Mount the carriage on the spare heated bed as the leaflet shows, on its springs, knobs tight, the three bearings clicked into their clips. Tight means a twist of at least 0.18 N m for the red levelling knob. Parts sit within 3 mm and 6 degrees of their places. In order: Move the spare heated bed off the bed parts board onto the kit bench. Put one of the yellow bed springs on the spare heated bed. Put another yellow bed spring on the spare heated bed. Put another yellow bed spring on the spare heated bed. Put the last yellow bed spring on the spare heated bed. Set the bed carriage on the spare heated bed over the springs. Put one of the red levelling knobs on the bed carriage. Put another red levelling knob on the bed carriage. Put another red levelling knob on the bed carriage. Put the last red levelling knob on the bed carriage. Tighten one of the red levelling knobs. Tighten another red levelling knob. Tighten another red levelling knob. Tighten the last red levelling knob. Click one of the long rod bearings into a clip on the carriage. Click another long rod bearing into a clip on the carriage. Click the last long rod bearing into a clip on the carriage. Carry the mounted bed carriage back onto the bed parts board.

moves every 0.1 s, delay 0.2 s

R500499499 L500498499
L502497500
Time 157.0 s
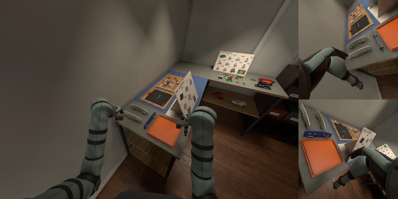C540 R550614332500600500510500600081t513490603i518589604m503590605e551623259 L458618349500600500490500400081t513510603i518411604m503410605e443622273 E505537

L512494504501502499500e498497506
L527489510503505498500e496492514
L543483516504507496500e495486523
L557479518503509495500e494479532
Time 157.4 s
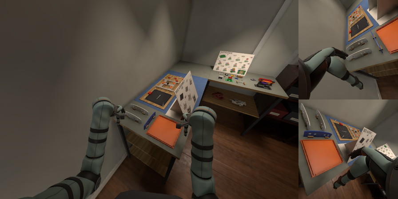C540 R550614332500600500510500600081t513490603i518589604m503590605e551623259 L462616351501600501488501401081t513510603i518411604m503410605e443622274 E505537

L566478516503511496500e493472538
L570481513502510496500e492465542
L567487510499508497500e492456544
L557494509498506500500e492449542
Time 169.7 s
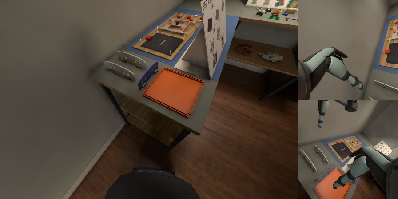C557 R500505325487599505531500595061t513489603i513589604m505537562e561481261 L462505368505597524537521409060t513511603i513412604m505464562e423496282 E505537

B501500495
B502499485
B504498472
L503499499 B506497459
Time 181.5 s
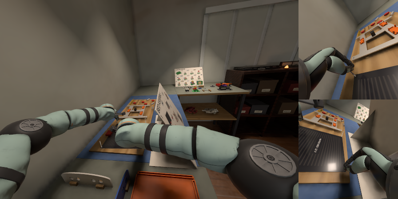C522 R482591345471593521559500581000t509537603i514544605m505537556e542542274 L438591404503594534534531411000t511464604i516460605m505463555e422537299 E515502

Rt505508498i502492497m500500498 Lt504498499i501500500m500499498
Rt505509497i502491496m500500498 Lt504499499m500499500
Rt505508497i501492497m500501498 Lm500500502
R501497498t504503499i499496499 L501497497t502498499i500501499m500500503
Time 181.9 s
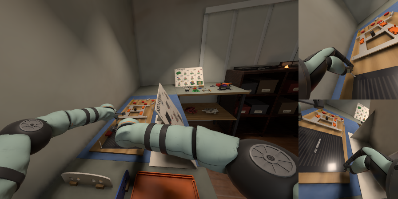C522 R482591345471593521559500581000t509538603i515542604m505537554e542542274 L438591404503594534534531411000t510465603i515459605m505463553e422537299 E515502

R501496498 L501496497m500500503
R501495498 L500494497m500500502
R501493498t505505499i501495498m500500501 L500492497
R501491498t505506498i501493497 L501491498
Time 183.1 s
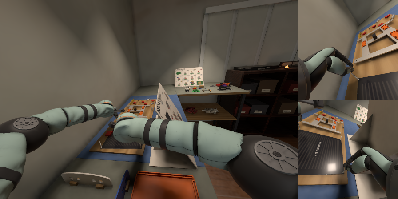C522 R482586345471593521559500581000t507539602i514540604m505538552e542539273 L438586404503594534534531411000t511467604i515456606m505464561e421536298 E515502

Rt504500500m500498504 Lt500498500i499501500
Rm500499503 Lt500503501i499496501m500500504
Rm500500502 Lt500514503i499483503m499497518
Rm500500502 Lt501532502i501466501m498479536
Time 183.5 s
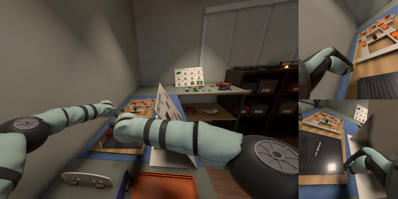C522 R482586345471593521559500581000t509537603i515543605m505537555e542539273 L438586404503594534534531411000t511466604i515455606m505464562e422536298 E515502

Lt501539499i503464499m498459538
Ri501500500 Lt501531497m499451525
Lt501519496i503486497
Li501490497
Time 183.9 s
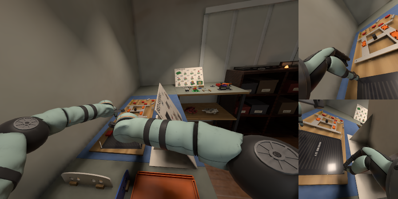C522 R482586345471593521559500581000t509536603i515543605m505537557e542539273 L438586404503594534534531411055t512498606i516423607m503438602e422536298 E515502

Lm500493499
hold
Rt503499500i499501500
Rt502490502i499511503m500499508
Rt500476503i500528503m499505527
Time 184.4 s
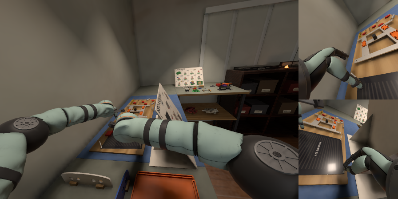C522 R482586345471593521559500581000t509536603i516543605m505537557e542539273 L438586404503594534534531411081t513511603i517414605m503411605e422536298 E515502

Rt501461502i502540500m498533545
Rt502464499i503532497m499552539
Rm502546522
Rt501486497i501510497m499523504
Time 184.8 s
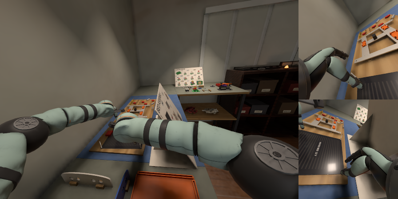C522 R482586345471593521559500581026t510516606i516568608m504541584e542539273 L438586404503594534534531411081t513511603i517413605m503411605e422536298 E515502

Rt500493498m499511499
hold
Rt500502501i500499500m499499500 Lt500494501i500501500m500502500
R502495498502499501500t500509502i500493501m500491500 L501495497499501501500t500488501i500507500m500508500
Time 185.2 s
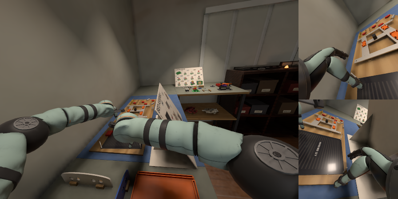C522 R482586345471593521559500581081t512490603i518586605m504585606e542539273 L438586404503594534534531411081t513511603i517413605m503411605e422536298 E515502

R503492498504498502500t500512501i500489500m500488500 L501491497498502502500t500484501i500511500m500513500
R504493498507497505500t500511501m500489500 L501492497497504505500t500486500m500512500
R504496497510495508500t500509499i500496498m500488500 L501495497495506508500t500487500i500510499m500512500
R505499497511494509500t500507499i500494499m500488500e526500502 L501498498493507510500t500487500i500512500m500512500
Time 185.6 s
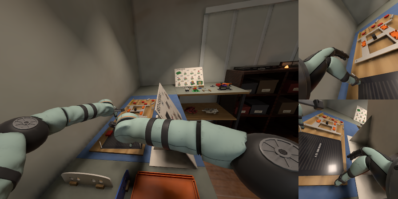C522 R482585345469592523558499581071t512496605i518579607m504581605e545538273 L438585404503595532532530410069t513500604i517420606m503418605e422535298 E515502

R506500498512493509500t500509500i500489500m500488500 L501498498493507510500t500487500i500513500m500512500
R505502498511493509500t500511500i500487500m500488500 L501498497494507511500t500489500i500512500m500512500
R504505498509494509500t500511500i500488500m500489500 L501498496495507511500t500492500i500511500m500512500
R503509498506496506500t500510500i500489500m500494500 L501498496495507511500t500499500i500502500m500501500
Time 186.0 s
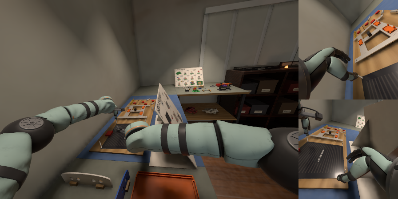C522 R483584345456583535551491585049t512507605i518570605m504566605e556537274 L438585404492597524519525405039t513485604i517434605m503433605e424537300 E515502

R502513498t500509500i500495500m500496500 L501498496495507511500t500502500i501500500m500501500
R501513498t500504500i500496500 L501498497496508512500t500498500i500502500m500503500
R500511498i500499500 L502498496496508512500t500495499i500505499m500504499
R501506499t501504499i500495499m500498499 L501498496496508512500t499500500i500501500m500501500
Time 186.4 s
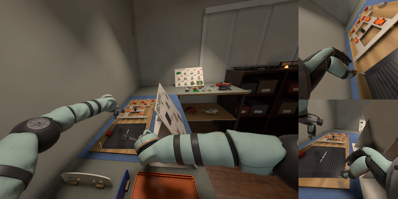C522 R484589345447575539547488587025t512519605i518557605m504557606e562543275 L437585403478596517505519402027t513480604i517441605m503440605e427538301 E515502

R501501499t500502500i500499500m500500499 L501499496497508512500t500499500i500501500m500501500
L502499496498508512500t500494499i500503500m500502500
Rm500501500 L502499495498509512500t500501500i500499500m500499500
L501499495498509513500t500495499i500503499m500502499
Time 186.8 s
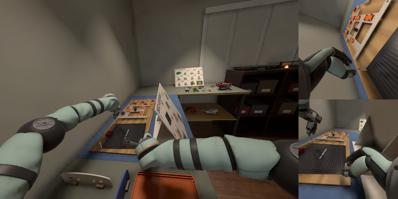C522 R484592345447575539547488587019t513523604i518554605m504555605e562545276 L437585403463592515490512401022t513478604i518443605m503443605e429538301 E515502

L501498496499509513500t500502500i500499500m500501500
L502498496500509512500t500501501e504498500
L501499495500509512500i500499501m500500501
L501502495500509512500
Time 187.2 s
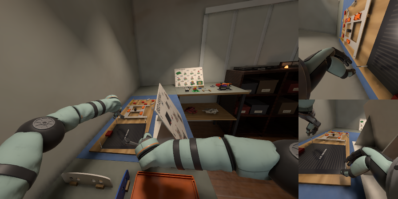C522 R484592345447575539547488587020t512523605i518555605m504556605e562545276 L437585402448583519474506404017t513475604i518446605m503445605e430538301 E515502

L501505496500508510500
L500509496500505506500
L500512497
L500512498500500501500
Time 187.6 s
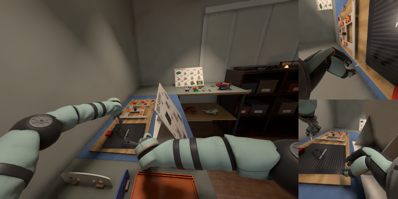C522 R484592344447575539547488587020t512523605i518555605m504556605e562545276 L437586401438573527461501408020t513477605i518444605m503444605e429536300 E515502

L501511498
L501507497
hold
hold
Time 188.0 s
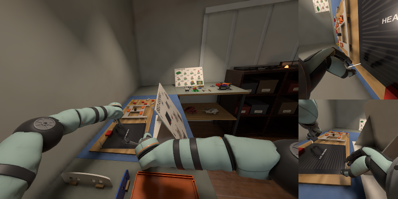C522 R484592344447575539547488587020t512523605i518555605m504556605e562545276 L437592401436572528459500409020t513477605i518445605m503444605e429538301 E515502

hold
hold
Rt500506500i500495500m500496501 L501498499t500494500i500505500m500505500
Li500506500
Rt500506500i500494500m500495500 Lt500494500i500506500m500506500
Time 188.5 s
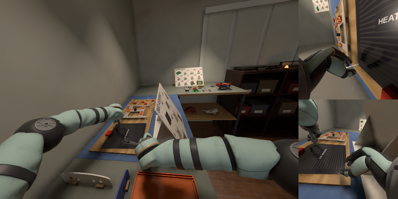C522 R484592344447575539547488587020t512523605i518555605m504556605e562545276 L437593401436572528459500409019t513477605i518445606m503445605e429538301 E515502

Rt500506500i500494500m500494500 L501497498t500494500i500506500m500506500
Rt500506500i500494500m500494500 Lt500495500i500506500m500506500
Rt500506500i500494500m500495500 Lt500494500i500506500m500506500
Rt500506500i500495500m500494500 Lm500502499
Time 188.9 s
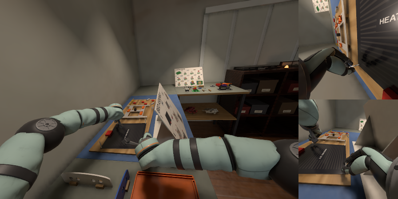C522 R484592344447575539547488587006t513530605i518548606m504549606e562545276 L437593401436572528459500409005t513469605i518452606m503452606e429539301 E515502

Rt500504499i500497499m500498499 Lt500495498i500504498m500501499
Rt501507497i499494497m500498498 Lt501492496i500505497m500501498
Rt501506497i499495497m500500499 Lm500501499
Rt500505498i500497499 Lt501490497i499507498m500503499
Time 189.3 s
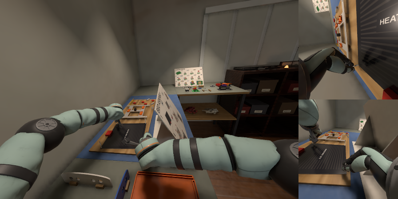C522 R484592345447575539547488587000t513533606i518545606m504544605e561545276 L437593401436572528459500409000t513467605i518455606m503456605e429539301 E515502

Rt500506498i500498499
Rt500507498i500498499
R501499498t500508497i500497498 Li499508497
Rt500511496i499496497m500499499 Lt501489496m500502499
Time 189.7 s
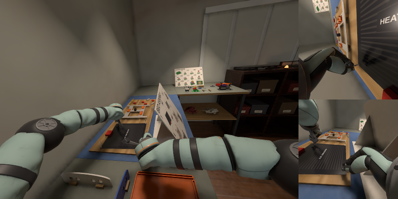C522 R484592345447575539547488587000t513532605i518544606m504544605e561545276 L437593401437572528459500409000t513466605i518455606m503457604e429539301 E515502

R501498498t500513495i499494497m500498499 Lt501488495i499509496
R501497499 L500497498m500503499
R501496499i500492497m500498499 L500496498t501488496
R501494498t500509497m500497499 L501494498
R501492498 L501491497
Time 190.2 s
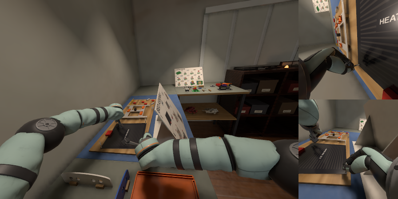C522 R484592345447575539547488587000t513535604i517544605m504544604e562545276 L437593401437572528459500409000t513466604i517456606m503458604e429539301 E515502

R501490498e499495499 L500490497
R502490498e500495499 L500491497
R501491498e500497499 L500491497
R501493498 L500493497
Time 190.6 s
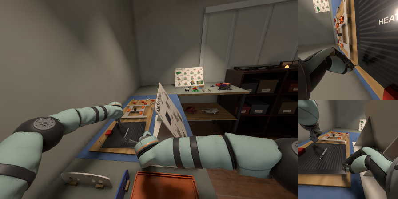C522 R484590344447575539547488587000t513535604i519543605m503544605e561543275 L437591401437572528459500409000t513466605i517456605m503458604e429538301 E515502

R501494498 L500494498
hold
hold
hold
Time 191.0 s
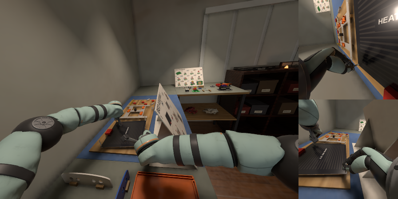C522 R484588345447575539547488587000t513535604i519543605m503544605e561542275 L437589401437572528459500409000t513466605i517456605m503458604e429537301 E515502

R501495496 L501495495
R501493494t501510496i498494497m500496498 L501493493
R501489490 L500489490
R500485487 L500485487
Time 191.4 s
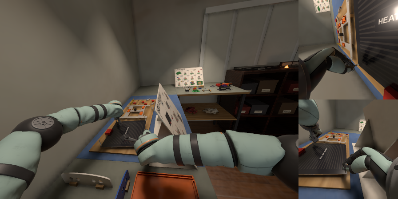C522 R484588344447575539547488587000t513535604i519543605m503544605e562542275 L437588401437572528459500409000t513466605i517456605m503458604e428536300 E515502

R500483486 L500483485
R501484485 L500483484
R503485485500499501500e502497500 L501484483e494488494
R504484485e508489496 L502485483500499500500e497488494
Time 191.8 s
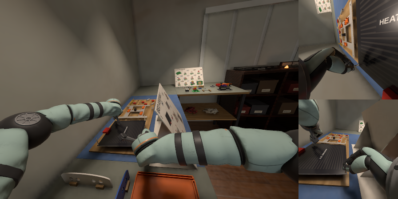C522 R483583340447575539547488587000t513535604i517543605m503544604e563538274 L437584397437572528459500409000t513466605i517456605m503458605e424532298 E515502

R506485484500499500500 L503486482t500488496i500507498m501503498e495490494
R507487483500498500500 L503486481500498500500e492496495
R507487484 L504486481e491499496
R507490486500499500500 L504489483
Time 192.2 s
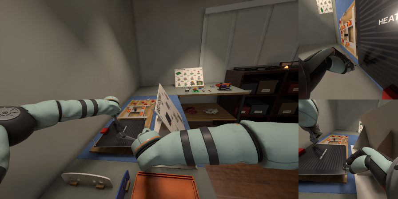C521 R485578334446575539546488588000t513535604i517543605m503544605e566533273 L438578390436572528460500408000t513466605i517456605m503458605e420526294 E515502

R505491489500499500500 L503490487500499500500
R503494492 L502493491
R502496495t500509497i500494498m501496498 L501495495
hold
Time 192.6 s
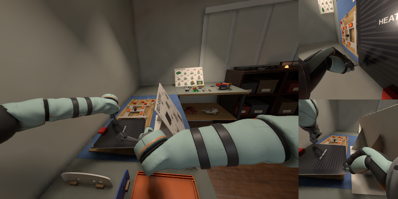C522 R487573329445575538544488589000t513535604i517543605m503543604e571529271 L439574383436572527461501408000t513465605i518456606m504457605e415523291 E515502

hold
hold
R501496498 L501496498m500505497
R501490497501499500500e503510502 L501489497e499505503
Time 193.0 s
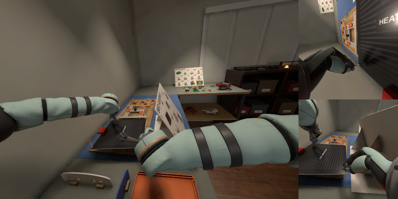C522 R487573328445575537544488589000t513535604i518543605m503544604e571529270 L439573383436572527462500408000t513465605i518456606m504457605e415523290 E515502

R500480496e505516502 L501479496501499500500e495506502
R500473496501500500500e503515500 L500472496e496503502
R500472497e501515498 L500471496e499502502
R501476498e499511496 L500476498e502500502
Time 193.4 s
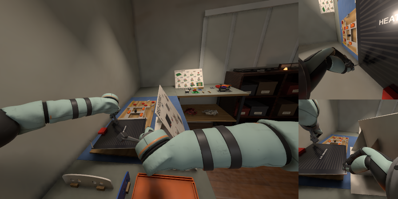C521 R488572329445575537544487589000t512535604i518543605m504543604e573535272 L440573384436572527462501407000t513465605i518456606m503458605e414527292 E515502

R501480499e497510495 L501480499e505499501
R502483500e496512494 L501483500e506501501
R502486500e494516492 L501487500e507504502
R501492500500500500500e492523492 L501493500500501501500e507509502
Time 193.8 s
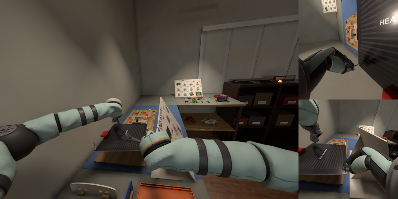C517 R490575337446575538544487589000t512535604i518543605m504543604e575552279 L442575392436572527462501407000t513465605i518456606m503458604e415539300 E515502

R501498499e493526495 L501499499e506513503
R501501499500500501500 Le504512504
hold
Ri499495498m500495497 L501496499
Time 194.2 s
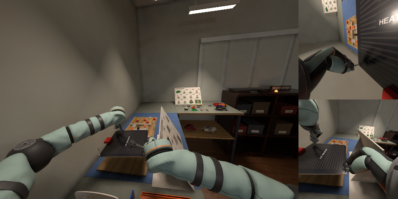C515 R492581344446575537544488589000t512535604i518543605m504543604e573570281 L444582399436572527461500408000t513465605i518456606m503458604e418551307 E515502

hold
B496500500
R501497497 B485498500
B471496500
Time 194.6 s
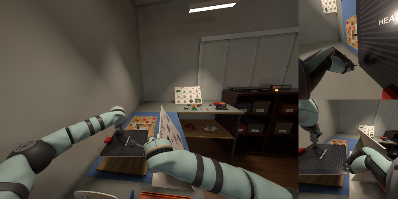C515 R492581343445575537544488589000t512535604i518543605m503543604e573570280 L444582398436572527461500408000t513465605i518456606m503458604e418552306 E515502

B462496500
L500491491 B463496500
B474497500
hold
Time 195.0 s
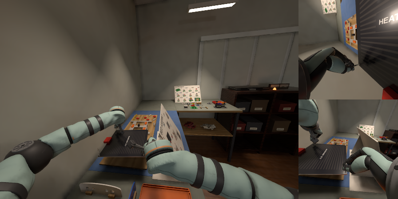C515 R492581342445575537544488589000t512535604i517543605m503543604e573570279 L444581397436572527461500408000t513465605i518456606m503458604e416551304 E515502

hold
hold
hold
hold
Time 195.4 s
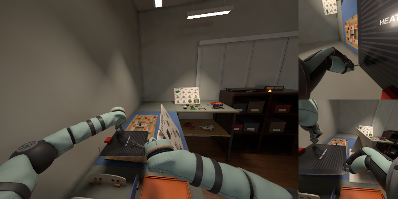C515 R492581345445575537544488589000t512535604i517543605m503543604e573571282 L444582400436572527461500408000t513465605i518457606m503458604e419553308 E515502

hold
hold
hold
hold
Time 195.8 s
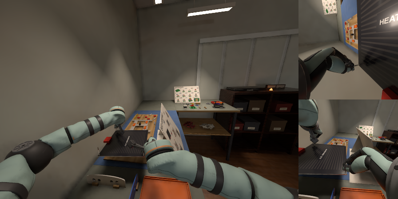C515 R492581343445575538544488589000t512535604i517543605m503543604e573570281 L444581398436572527461501408000t513465605i518457606m503458604e417552306 E515502

hold
L501495496
R500490496e496504497 L500489495e504501501
R501484496501500500500e493504494 L501483496501500500500e506498499
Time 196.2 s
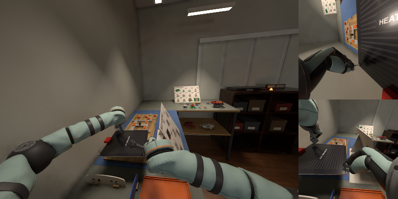C515 R492581343445575537544488589000t512535604i517543605m503543604e573570280 L444582398436572527461500408000t513465605i518457606m503458604e417552305 E515502

R501479497e491498491 L501478497e509492498
R501475497e490493490 L500473497e510489497
R501471497e489490490 L500470497e512487497
R501474497e490488490 L501474498e512486497
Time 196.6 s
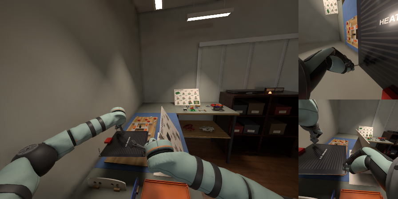C514 R493581346445575538544487589000t512535604i517543605m503543604e572576281 L445581401436572528461501408000t513465605i518457606m503458604e419555308 E515502

R501477498e492487491 L501477498e512485497
R501479499e493487491 L501479498e511485497
R501480499e493486491 L501479499e511484497
R501478498e493485492 L501478498e511484497
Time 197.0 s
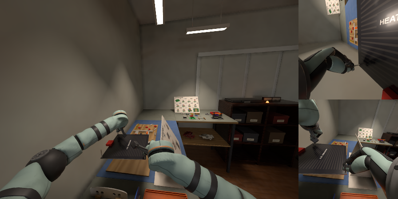C511 R494581353445575538544487589000t512535604i517543605m503543604e569582284 L447581408436572528461501408000t513465605i518457606m503458604e425560313 E515502

R501479497e493486492 L501479497e511484497
R502480498e493486492 L501480498e511484497
R501480498e492486492 L501480498e512484497
R502479498e492486492 L501479498e512483497
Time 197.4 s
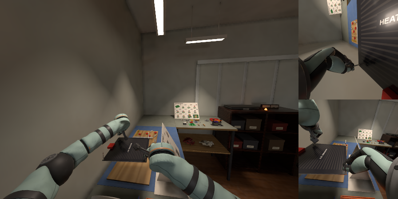C509 R496583358445575538544487589000t512535604i517543605m503543604e568586286 L448583413436572528461501408000t513465605i518457606m503458604e430563317 E515502

R501479498e491486492 L501479498e513482497
R501480499e490486492 L501480498e513482497
R501479498e489487492 L501480498e514482497
R502482498e488490491 L501483498e514484497
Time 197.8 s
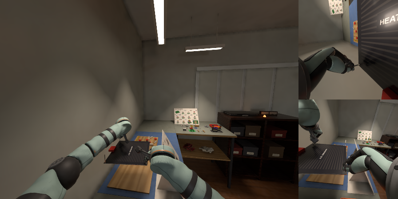C507 R497585363446575538545488589000t512535604i517543605m503543604e565590287 L449585418436572528461501408000t513465605i518457606m503458604e435565320 E515502

R502488498e487494491 L501488498e513488497
R501494498500500500500t499510496i500496498e488502493 Le510496499
Re492504497 L501498498500500501500
hold
